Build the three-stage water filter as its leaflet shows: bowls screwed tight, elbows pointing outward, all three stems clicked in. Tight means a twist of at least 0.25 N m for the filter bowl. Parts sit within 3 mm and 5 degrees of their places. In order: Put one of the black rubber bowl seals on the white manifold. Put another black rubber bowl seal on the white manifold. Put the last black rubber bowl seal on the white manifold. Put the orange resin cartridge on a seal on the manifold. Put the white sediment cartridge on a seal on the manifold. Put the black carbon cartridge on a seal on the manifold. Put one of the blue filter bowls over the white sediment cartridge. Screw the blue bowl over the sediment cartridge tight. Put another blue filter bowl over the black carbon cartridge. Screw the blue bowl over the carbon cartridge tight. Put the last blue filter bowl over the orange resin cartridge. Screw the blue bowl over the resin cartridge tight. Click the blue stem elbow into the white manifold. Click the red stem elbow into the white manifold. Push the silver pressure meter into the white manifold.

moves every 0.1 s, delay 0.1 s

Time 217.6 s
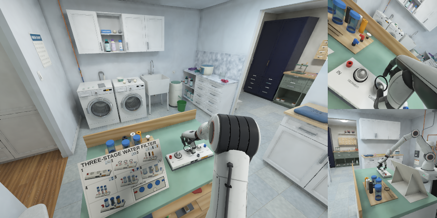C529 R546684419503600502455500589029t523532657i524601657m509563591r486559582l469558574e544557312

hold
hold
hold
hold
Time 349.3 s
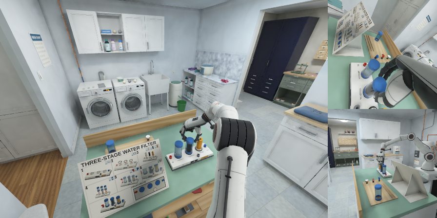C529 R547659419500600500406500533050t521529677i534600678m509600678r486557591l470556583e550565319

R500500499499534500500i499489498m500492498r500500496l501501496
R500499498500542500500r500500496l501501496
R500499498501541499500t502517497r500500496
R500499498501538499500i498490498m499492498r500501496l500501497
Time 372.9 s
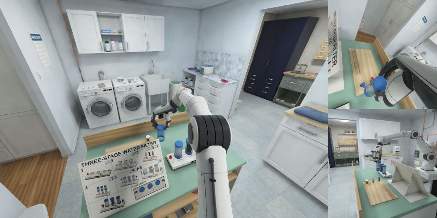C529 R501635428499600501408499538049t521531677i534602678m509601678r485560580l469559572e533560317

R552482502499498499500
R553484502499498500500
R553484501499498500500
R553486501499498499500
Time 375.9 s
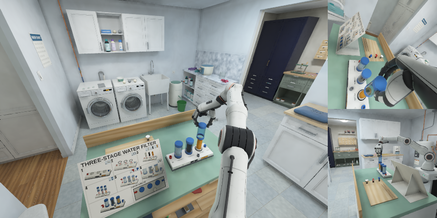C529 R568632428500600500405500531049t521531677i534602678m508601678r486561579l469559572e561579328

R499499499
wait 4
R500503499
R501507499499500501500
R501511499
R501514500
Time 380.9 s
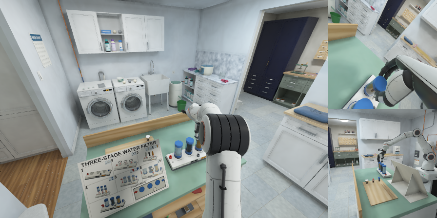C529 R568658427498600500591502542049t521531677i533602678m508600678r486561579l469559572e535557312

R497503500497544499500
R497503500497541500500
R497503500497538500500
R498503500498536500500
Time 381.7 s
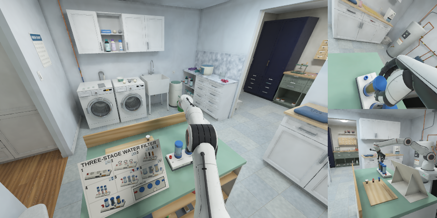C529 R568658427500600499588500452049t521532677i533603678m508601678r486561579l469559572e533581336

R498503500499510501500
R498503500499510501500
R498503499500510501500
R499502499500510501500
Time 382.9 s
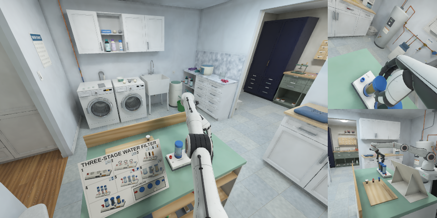C529 R568658427501600500569499428053t521529677i534605678m508603678r486561579l469559572e536600345

R500496499500484500500t500495500i500505500m500506500r500499502l500499502
R500497499501482500500m501506500
R499498499501482500500i500502500m501504500r500497509l500499506
R499498499501481500500i500499500m501500500r500498506l502496506
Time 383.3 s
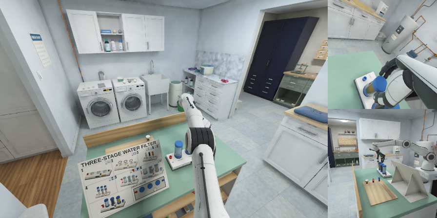C529 R568658427500600499583500445063t521525677i534609678m509609678r486560581l469558574e534588340

R499497499501478500500m500499500l501498508
R500497499501471500500r500498504
R500497499501465500500r500498504l500501504
R499496498502461500500r500499504l501500503
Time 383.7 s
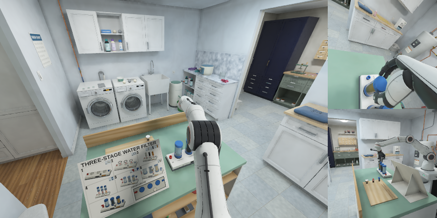C529 R568658427500600499598500480062t521525677i534608678m509608678r486556589l469556582e533574330

R500496498502459500500r500500503
R500496498502458499500r500501502
R500497499502456500500r500501502
R500497499502455500500
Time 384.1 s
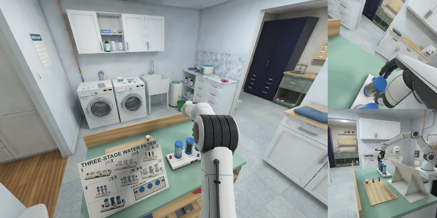C529 R568657427500600499587501549062t521525677i534608678m509608678r486556593l470556585e535556311

R501497499502461500500
R501497499502472500500
R501497499501478501500
R502497499501479501500
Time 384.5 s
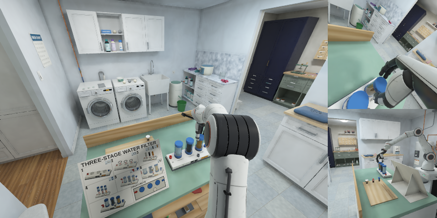C529 R567657428500600499557501582062t521525677i534608678m509608678r486557594l470556585e538552305

R502498499501480500500
R502498498501481500500
R501498499501481501500
R501498499501481501500
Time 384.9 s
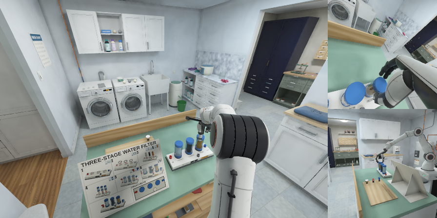C529 R568657427501600499530501595062t521525677i534608678m509608678r486557594l470556585e541551302

R501499499501481501500
R501499499501482501500
R501499499500481501500
R500499499500478501500
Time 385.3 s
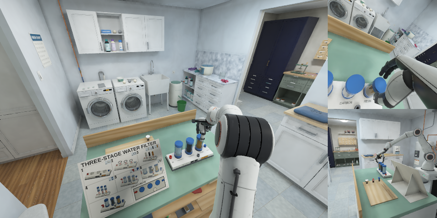C529 R568657427501600499499501600062t521525677i534608678m509608678r486557594l470556585e545552304

R500498500501476501500
R500498499501475501500
R501498499501474501500
R500499499500469501500
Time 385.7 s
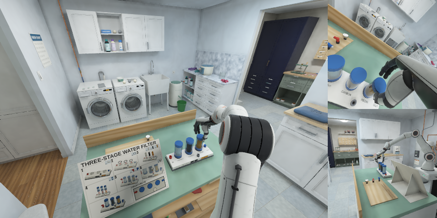C529 R568657427501600500462500593062t521525677i534608678m509608678r486557594l470556585e550556308

R500500499500462501500
R500501499500458501500t500504500i500496500m500495500
R501501499499459501500t500505500i500495500m500494500
R500500499499461501500t500505500i500495500m500494500
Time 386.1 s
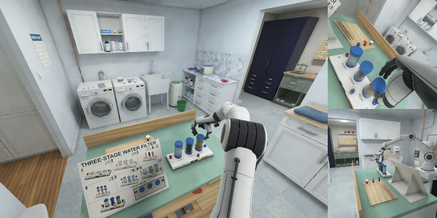C529 R568657428501600501422500562058t521526677i534606678m509606678r486557594l470556585e555564317

R500501498499470501500t500499500i500495500m500494500
R499504498498485501500i500495500m500494500
R499504499498497501500i500495500m500494500
Rt500505499i500499500m500499499
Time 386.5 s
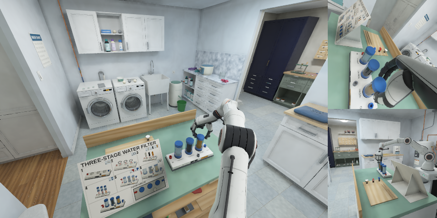C529 R568658427500600500405500532052t522525677i534600678m509598678r486557594l470556585e560578328

Rt500512498i499498499m500497498r500501497l500500497
Rt501518497i499496498m500494497r500500496l501500496
Ri499493499m500492498r500500496
R499500499500507500500t501516498r500500496l501501496
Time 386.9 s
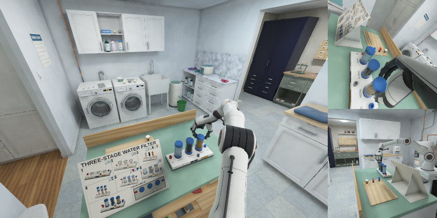C529 R568658427500600500406500533049t521529676i533600677m509599677r486557590l470556581e560579328

R499499499500522500500r500500496
R500499499500534500500r500501496l501501497
R500500498501539500500t501517497r500501496l500501497
R499500498501540499500
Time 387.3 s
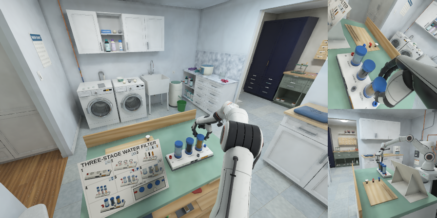C529 R568658428499600499423500564049t521528677i534599678m509599678r486557586l470557578e558570321

R499500498501540499500t502517497r499501496l500501497
R499500498501535499500
R499500498501529499500r499501497l500501497
R498500498500525499500
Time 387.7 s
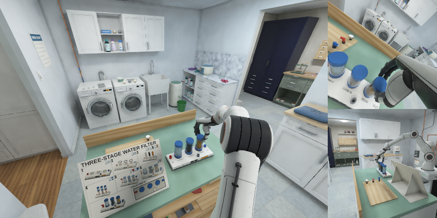C529 R568658428499600500468500595049t521529677i534599678m509599678r486558582l469558574e550557309

R498500498500524499500i499493498r500502498l500501498
R498500498500522499500
R498500498500520499500
R498500499500518499500
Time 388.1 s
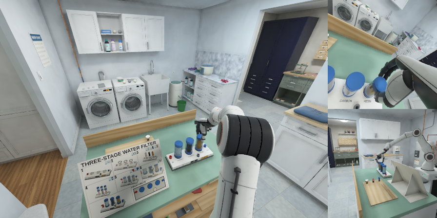C529 R568658427499600500503500600049t520529677i534599678m509599678r486560580l469559572e545553304

R498500499499518499500
R497500499499518499500
R497501499500518499500
R497501498500519499500t505516497r499501499
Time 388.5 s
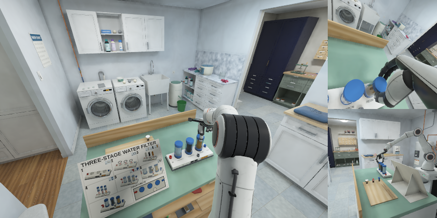C529 R568658428499600500530500595049t520529677i533599678m509599678r486560580l469559572e542552303

R498501498499520500500
R497501499499521500500
R497501499499521499500
R497501499499521499500
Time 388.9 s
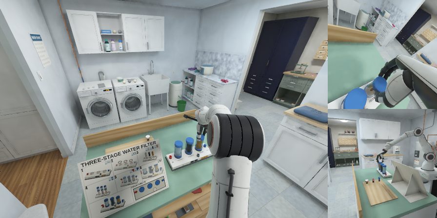C529 R568658427499600501560500580049t521529676i533600678m509599678r485561579l469559572e538552304

R497501500499527499500
R497501500499537500500
R497501500499543500500
R496502500498544500500
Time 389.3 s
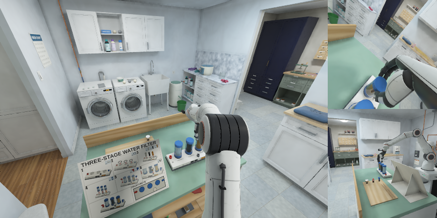C529 R569658427499600501592500539049t521529676i533600678m509599678r485561579l469559572e534557313

R496502500498542500500
R497502500498541500500
R497502501498539500500
R498502501499536501500
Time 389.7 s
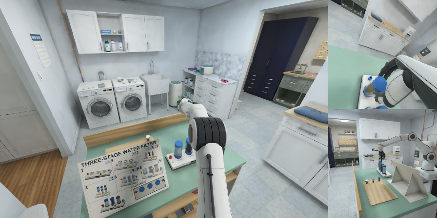C529 R568658427501600501598499478049t521530676i534600678m509599678r485561579l469559572e533571328

R498502500499529501500
R498502500499522501500
R498502501499517501500
R498501500499515501500
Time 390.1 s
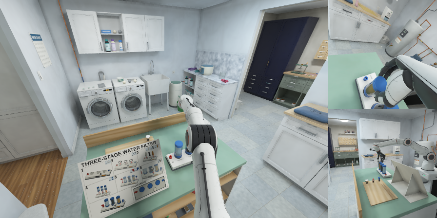C529 R568658427501600500585499447049t521530676i534600678m509600678r485561579l469559572e533582337

R498501500500516501500m499490498r500501500
R499501500500516501500
R499502500500514502500t502509499i499494499m500493498
Rt500502500i500499500m501499500r500499500
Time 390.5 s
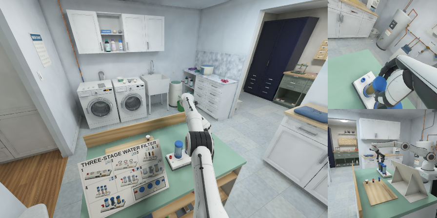C529 R568658427501600500569499427049t522530676i533601678m508600678r485561579l469559572e536600345

R498501500501500501500t500499500i500501500m501501500
R498500500t501499500i500501500m500501500
R499498500500496501500t500498500i500501500m500502500
R500498500500489501500t500497500i500502500m500502500
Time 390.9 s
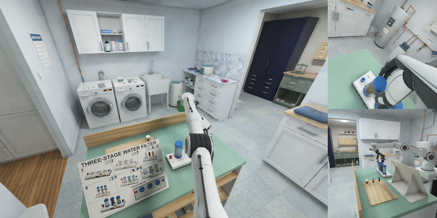C529 R568658427500600500569500428053t522529676i534603678m509602678r486560580l469559572e536600345

R499497499500483500500t500495500i500504500m500507500r500499502l500499502
R499497499501481500500t500497500i500505500l501496504
R499498499501481500500i500503500r500498508l501497507
R500497499501481500500m500500499r500499506l501499505
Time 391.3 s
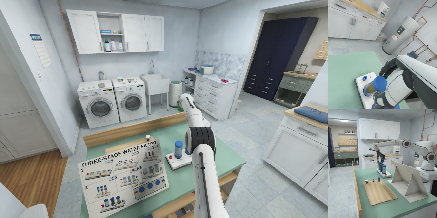C529 R568658427500600499586500450063t522525676i534608678m509609678r486559583l469556576e534584337

R499497499501476500500r500499504l501500503
R499497499501468500500m500499500r500500503l500501504
R499497498502463500500r500500503l500501504
R500496498502461500500r500500503l500500504
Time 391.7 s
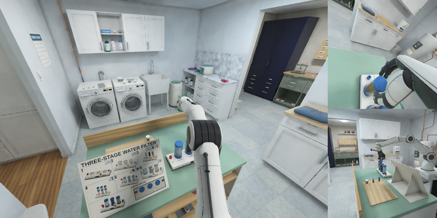C529 R568658427500600499600500492063t522524676i534608678m509608678r486558589l469557582e533568325

R500496499502459500500r500500503
R500496499502458500500r500500503l501499501
R500497498502455500500l501499501
R501497498502456500500r500499502
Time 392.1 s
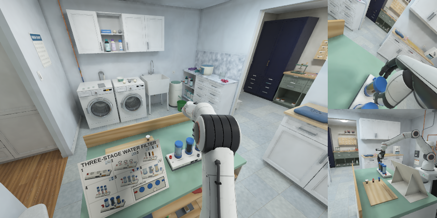C529 R568658428500600499588501547063t522524676i534608678m509608678r486558592l469556584e534558314

R501497499502465500500
R501497499502474500500
R500498499501478501500
R501498498501479501500
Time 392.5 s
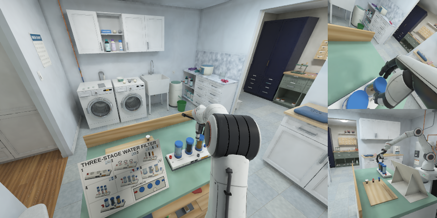C529 R567658428500600499556501583063t522524676i534608678m509608678r486557594l470555584e538552305

R502498498501479500500
R501498499501481500500
R501498499501482501500
R501498499501481501500
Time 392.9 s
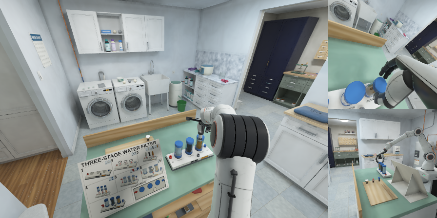C529 R567657427501600499525501597063t522524676i534608678m509608678r486557594l470555584e542551303

R502498499501481501500
R501499499501481501500
R500499499500481501500
R500498499500478501500
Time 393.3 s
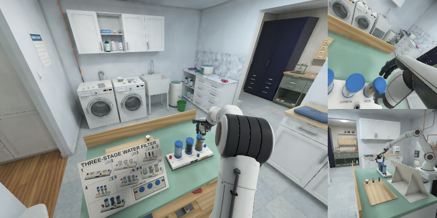C529 R568657427501600500500500600063t522524676i534608678m509608678r486557594l470555584e544552303

R500498500501475501500
R500499500501474501500t499500500
R500499499500474501500
R500499499500467501500
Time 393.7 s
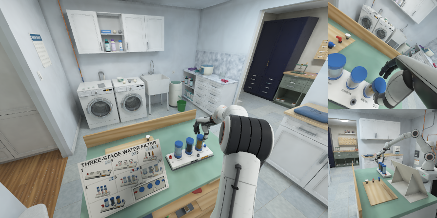C529 R568657428502600500464500593063t521524676i534608678m509608678r486557594l470555584e549555307

R500499499500460501500
R501500499500459502500t500505500i500495500m500495500
R501501499499460502500
R500501498499462501500i500495500m500495500
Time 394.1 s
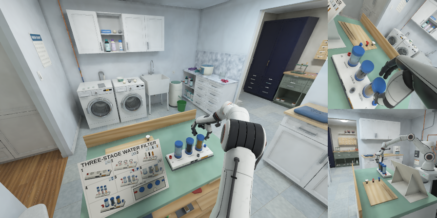C529 R568657428501600501419500559058t521526676i534606678m509605678r486557594l470555584e556566318

R499502498499474501500t500498500i500495500m500495500
R499503499i500495500m500495500
R499503499i500499500m500495500
Rt500501500m500499500
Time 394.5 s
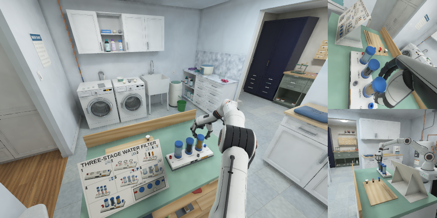C529 R568658427500600501405500532053t521526676i534601678m509600678r486557594l470555584e560578327

Rt500508499i500497499m500498499r500500498l500500499
Rt501514498i499494499m500495498r500500496l501500496
R500499498500501500500t501517497i499492498m500492497r500500496l501501496
R499499499500512500500t501515498i499492499r500500496l501501496
